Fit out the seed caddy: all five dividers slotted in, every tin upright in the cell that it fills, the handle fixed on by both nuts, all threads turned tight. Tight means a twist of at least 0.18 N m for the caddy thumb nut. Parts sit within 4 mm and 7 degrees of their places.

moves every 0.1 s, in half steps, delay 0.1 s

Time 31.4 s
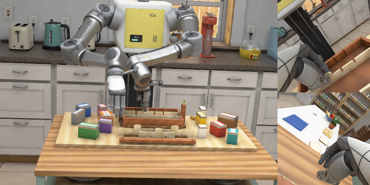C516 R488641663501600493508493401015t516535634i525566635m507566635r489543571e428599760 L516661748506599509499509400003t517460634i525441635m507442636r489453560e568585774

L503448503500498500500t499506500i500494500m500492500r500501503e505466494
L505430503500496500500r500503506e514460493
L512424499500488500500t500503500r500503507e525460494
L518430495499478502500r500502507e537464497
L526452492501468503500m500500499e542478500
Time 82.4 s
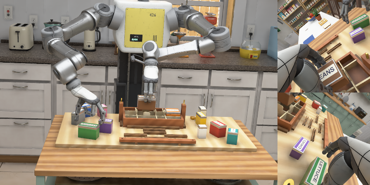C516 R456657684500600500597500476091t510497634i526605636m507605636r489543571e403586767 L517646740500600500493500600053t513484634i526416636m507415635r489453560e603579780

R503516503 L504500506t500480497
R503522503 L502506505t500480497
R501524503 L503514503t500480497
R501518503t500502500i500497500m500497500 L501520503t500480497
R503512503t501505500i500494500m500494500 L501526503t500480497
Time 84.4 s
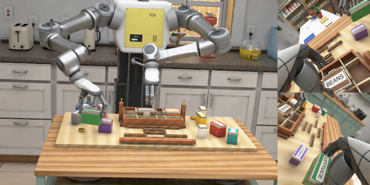C516 R460647687500600499597500477077t511504634i526597636m507597635r489545562e399582769 L520648739501600500489500599061t512488634i526411636m507411636r489456571e603580780

R554424565502492501500t500519500r500501499 L575488462500472500500t500495500i500502500m500502500
R559430569501492498500t500520500r500501499 L586496456500466500500t500499500e532490512
R559442572501492498500t500520500i499491500 L592498452498464499500
R559458572503490499500t500520500e495476502 L593498451498464499500
R559472572503490499500t500520500e501486498 L593498451500464500500
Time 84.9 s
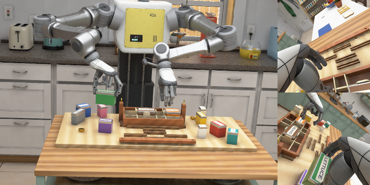C516 R474630704500600499599500484077t511503634i526596636m507597635r489546560e392573772 L540645728501600500463500593054t513484634i526414636m507414636r489456571e611577783

R559486572501490498500t500520500e503498497 L594498453500464500500
R559494572500492500500t500520499e507502494 L594500453498464499500
R559498572502492501500t500520499 L592498452498464499500
R560498570501490498500t500520499 L592498452498464499500
R559498572501490498500t500520500 L595500451498464499500
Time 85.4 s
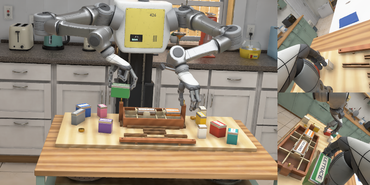C516 R489628722499600499600501492077t511503634i526596636m506597635r489546560e392570772 L564645714500600501435499576054t513484634i526414636m507414636r489456571e618577787

R558502571500492500500t500520500 L592506452498464499500e496500498
R558510571500492500500t500520500 L592512452498464499500
R558524571501490498500t500520500 L591518452498464499500
R558538571501490498500t500520500 L591524452499464497500
R559552569502492501500t499520500 L590528453499464497500
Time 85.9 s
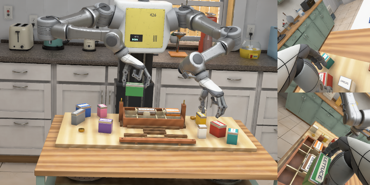C516 R504631740500600499600500500077t511503634i526596636m506597635r489546560e396575769 L588649701500600501414499551054t513484634i526414636m507414636r489456571e617578787

R554556565500492500500t499520499 L586528456498466499500
R546552559501492498500t499520499i500492500 L581526458498468499500
R534540545t499520499 L563520468496476498500
R522526530500498500500t499520500 L539512478496484498500
R511512518t499520500 L520504490497492497500
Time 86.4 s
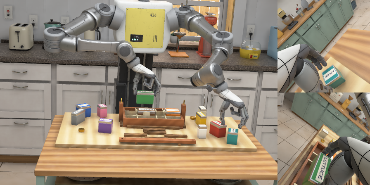C516 R516644753500600500600500506077t511504634i526596636m506597635r489546560e404588767 L609656690500600501403499525054t513484634i526414636m507414636r489456571e607584782

Rt499520500 L507498499
R500498504t499520499 L501498503498500499500
Rt499520499
Rt499520499 L498498504
Rt499520499
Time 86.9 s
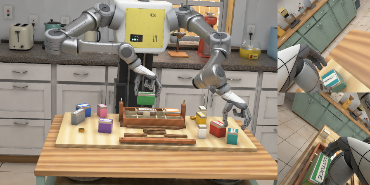C516 R517645755500600500600500506077t511504634i526596635m506597635r489546560e406590767 L610656688500600500403500523054t513484634i526414636m507414636r489456571e604585781

Rt499520500
R498500499t499520500
Rt499520500
Rt499520499
Rt499520499
Rt499520499
Rt498520499
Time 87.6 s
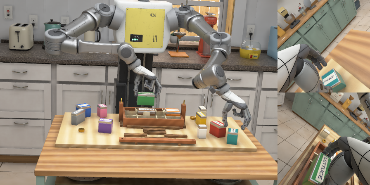C516 R517646754500600500600500506077t511504634i526596635m506597635r489546560e406590767 L610656688500600500403500523054t513484634i526414636m507414636r489456571e604585781

R501498503501500498500t498520500 L497502505
R501498503501502498500t498520500 L497506505
R499500502503502499500t498520500 L497514505e483506494
R499504502503502497500t498520499 L500520504
R500510500t498520499 L500522504
R501516503t498520499 L500520504t500499500i500502500m500502500
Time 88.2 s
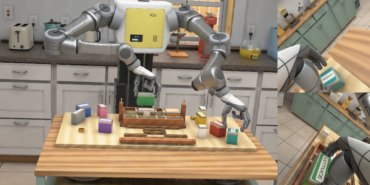C516 R517646754501600502600499505077t511503634i526596635m506597635r489546560e405590767 L610659689501600500403501523054t513484634i526414636m507414636r489456571e603586781

R501524503t498520499 L500516504t501495500i500506500m500506500
R501530503t498520499 L500510504t501492500i500509500m500509500
R501534503t498520499 Lt502490500i500510500m500511500
R500536504t498520499 Lt502489500i500511500m500511500
R501536503t498520500m500490499 Lt500498499i499502499m500502499
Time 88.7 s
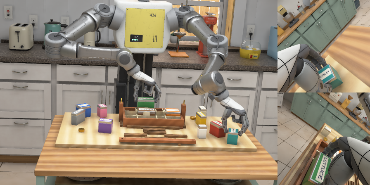C516 R517653754502600502600498505077t511504634i526596635m506597635r489546560e405595768 L610663689500600500403500523041t514479634i526422636m507422636r489456571e601589781

R501534503t498515500i500494500m500493499 Lt501490498i499504499m500504498r500500498
R499526502t499505500i500498500m500498500 Lt502482496i499506498m499506497r500500497
R499516502t500499500i500501500m500501500 L500496504t502480496i499508498m499508497r500500497
L499486506t502479496i499510498m499510497r500500497
Ri500501500m500501500 L499472506t502480496r500500497
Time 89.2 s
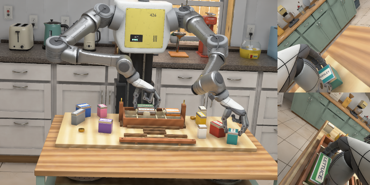C516 R517661754502600502600498505079t511502634i526597635m507598635r489546560e406600770 L610663689500600500403500523039t514478634i526423636m507423636r489456569e601589781

R500492504t500499500i500501500 L497448507t502480496r500500497
R501486503t500498500i500503500m500503500 L490428508500504500500t501480496r500500497
R499472502t499495500i500505500m500505500r500499503 L471416520500510500500t501480496r500499497e537450506
R499460502t500503500i499498500m500498500r500497511 L449418534502516501500t501480496m500510497r500499497e542448513
R492446503t501506500i499495500m500495500 L425434547502524501500t501480496r500499497e541460517
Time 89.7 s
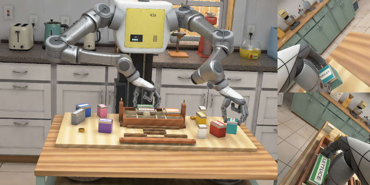C516 R517659754502600502600498505086t510499634i526601635m507601635r489546561e406598770 L607650690501600499404501526039t514478634i526423636m506423636r489456564e609581783

R483440503499496502500t501508500i500495500m500495500 L409454555502530501500t501480496e530472512
R467440500500492500500t501505500i500495500m500495500 L402476559502532501500t501480496i499510498r500499498
R453446498500488500500t500503500i500499500m500498500 L398490559502532501500t501480496r499498499
R437458497500486500500t500510500i500495500m500495499r500500499e459438512 L398498559502532501500t501480496
R426472499499482502500t500501500i500499500m500499500r500500501e453442520 L400500559502532501500t501480496
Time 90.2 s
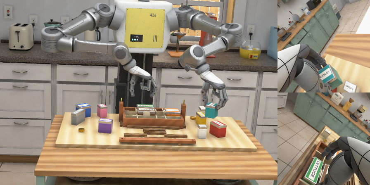C516 R510645754502600501599498510072t511506634i526594635m507595635r489543571e400586769 L585640704501600499413501550039t514478634i526423636m507423636r489454560e618574786

R419484498499480502500t500508500i500495500m500496500r500500499 L399500561502534501500t501480496
R418492497502480501500t500497500i500501500m500501500r500500501 L399500561502534501500t501480496
R418498497502480501500 L400500559502534501500t501480496e479504488
R418500497501480503500 L400502559502532501500t501480496e474504486
R418500497499480502500 L401500558502532501500t501480496e468504483
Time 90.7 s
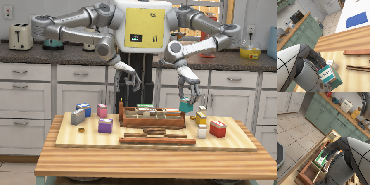C516 R490641753502600501596498526066t512510634i526592635m507593635r489543571e387574777 L559640719501600499432501573039t514478634i526423636m507423636r488453560e616575785

R418500497499480502500 L402500559502532501500t501480496e465504481
R418502497499480502500 L400500559501532503500t501480496e458508481
R419506498501480503500 L402502560501532503500t501480496e457514483
R419516498501480503500 L404508559502532501500t501480496e451514482
R418530497501480503500 L404512559502532501500t501480496e445516481
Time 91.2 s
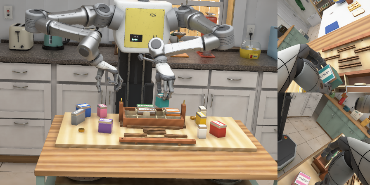C516 R468641752501600500590499543068t512509634i526593635m507594635r489543571e378569786 L532640733500600499455501589039t514478634i526423636m507423636r488453560e606576781

R419540498499480502500 L402512559502534501500t501480496e440514481
R423548500500480500500 L403514557501532503500t501480496e440514483
R433548498499484502500 L409512555499530502500t501480496
R445540499499488502500 L420512549500528500500t501480496
R464528501499492502500 L443508538500520500500t501480496
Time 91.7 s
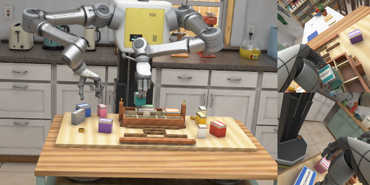C516 R448652751501600500582499558069t512509634i526593635m507594635r489543571e374570792 L507644748500600500482500598039t514478634i526423636m507423636r488453560e591580776

R479516502499494502500 L467504524501512503500t501480496
R493506501 L487500514t501480496
Lt501480496
L501498503t501480496
Lt500480496
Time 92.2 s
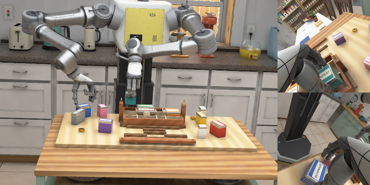C516 R442656750500600500579500562069t512509634i526593635m507594635r489543571e373572793 L498646753500600500493500600039t514478634i526423636m507423636r488453560e585582775

Lt500480496
Lt500480496
R503498503 Lt500480495
R505496504 Lt500480495
Lt500480496
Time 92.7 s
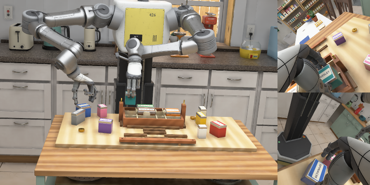C516 R442656750500600500579500562069t512509634i526593635m507594635r489543571e373572793 L498646753500600500493500600039t514478634i526423636m507423636r488453560e585582775

Lt500480496
R501498503 Lt500480496
Lt500480496
R501500503 Lt500480496
R501504503 L504502502498502499500t500480496
R500510504 L504508502t500480495
R501518503 L503514503t500480495
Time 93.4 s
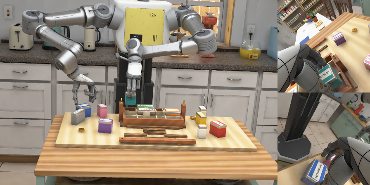C516 R442657750500600500579500562069t512509634i526593635m507594635r489543571e373572793 L498646753500600500493500600039t514478634i526423636m507423636r488453560e585582775

R503524503 L503520503t500480496e497508501
R503524503 L501526503t500480496e497508501
R501520503t501504500i500497500m500497500 L502532501t500480496
R501512503t501507500i500493500m500493500 L503536503t500480496
R501506503t502510500i500490500m500490500 L503536503t500480496
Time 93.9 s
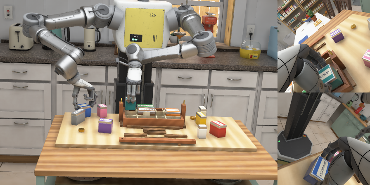C516 R442663751500600500579500562068t512509634i526593635m507593635r489543571e374575792 L498652753501600500494500600039t514478634i526423636m507423636r488453560e584585776

Rt502511500i500489500m500489500 L501536503t500480496
Rt500498500i500493500m500489500 L501532503t500490498i499505499m500505498
Rt500506500i500498500m500499500r500500499 L501522503t500500499i500501500m500501500
Rt501515498i499497499m500498498r500500497 L502510501t500501500i500499500m500499500
Rt502524497i499495499m500497498
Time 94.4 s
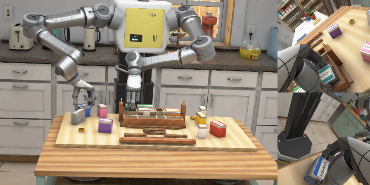C516 R442663751500600500579500562055t512513634i526584636m507584636r489543571e374576792 L498661753500600500494500600041t514480634i526423636m507423636r488453560e584591777

R503492503t502520497i499493499m500493498r500500497 L503494503t500499500i500498500m500499500
R503484503t501519497i499489498m499489498r500500497 L503484503t500501500m500498500
R504466502t501519497r500500497 L503464503t499504500i500495500m500494500e501476494
R501446503t501519497r500500497 L504442502t499505500i500494500m500493500r500502505e501460489
R506426501502498501500t501519497i499489499m500490498r500501497 L512426497500498500500t500502500i500497500m500497500r501503506e511452490
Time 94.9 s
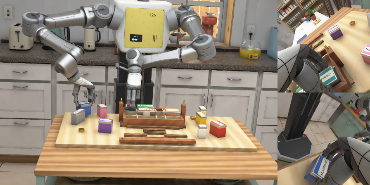C516 R442659750500600500579500562053t513516634i526585635m506585635r489543566e374574793 L499657753500600499494501600048t513483634i526419636m507418636r488453560e584589777

R515416500502494501500t501519497r500501497 L528424491500496500500t500503500i500496500m500497500r501503507e531452495
R530410496500486500500t501520497r500501497 L553432480500494500500t499505500i500494500m500495500r500501506e546454501
R549412494500478500500t501520497 L579452468500492500500t499508500i500490500m500491500e566462510
R564420490500470500500t501520497r500501498 L593474461500488500500t498510500i500489500m500489500r500500503e573476518
R574432488502466501500t501520497 L601490458500488500500t499507500e577484524
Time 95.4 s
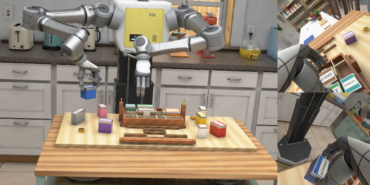C516 R450637749500600500571500571053t513516634i526585635m507585635r489545562e375566790 L511641748500600499489501599065t512490634i526408636m507409636r489456570e595578777

R577452487502464501500t501520497r500502499 L601498458500488500500e575486528
R576472489500462500500t501520497 L601498458500488500500
R576488489500462500500t501520497e576518431 L600498460500486500500
R576496489500464500500t501520497e581516434 L602498461501486498500
R578496488500464500500t501520497 L603500459500488500500
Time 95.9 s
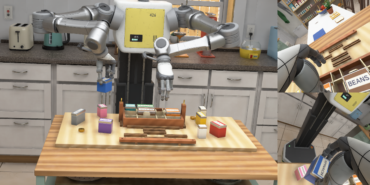C516 R469629745500600500543500590053t513516634i526585635m507585635r489547560e390568773 L537641736500600500477500597077t511496634i526403636m507403636r489457571e614574784

R578498490500462500500t501520497 L603504459500488500500
R578498490498462499500t501520497 L601512458498488499500e545492532
R576498489497464501500t501520497 L601520458498488499500
R571500489499466502500t501520497i499490499 L601526458498486499500
R566506491500468500500t501520497 L600532460500486500500
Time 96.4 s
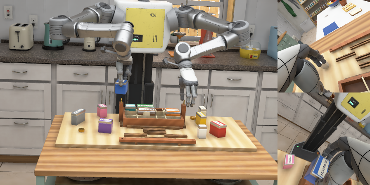C516 R487629742500600500514500599053t513516634i526585635m507585635r489547560e413572759 L561643725500600500468500595077t511496634i526403636m507403636r489457571e628571793

R554520492498474499500t501520497 L601532458498488499500e526512525
R537538495498482499500t501520497 L600534460498488499500e519512520
R519552498498490499500t501520497 L595530462498488499500e513514515
R506560501t501520497 L585528464498488499500e507518510
R499552502t501520497 L569522470498490499500e501512503
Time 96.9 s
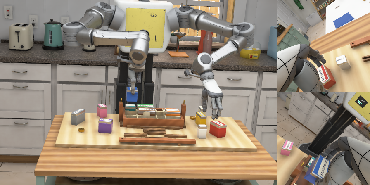C516 R500638739500600500493500600053t513516634i526585635m507585635r489547560e429578754 L589653713500600501456500590077t511496634i526403636m507403636r489457571e635575800

R497538503500500500500t501520497 L546514482498494499500
R498518504t501520497 L524506491
R498506504t500520497 L508500497500498500500
Rt500520497
Rt500520497
